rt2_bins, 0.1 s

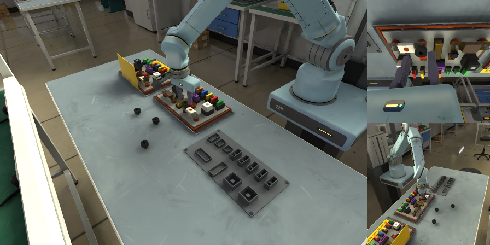R 511 -250 83, 0 0 -100, 20 -98 0, 37. Base. Camera 871 320 533, -41 -64 -65, -81 58 -6

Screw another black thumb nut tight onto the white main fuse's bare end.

0 133 130 131 128 129 156 123 128 128 128
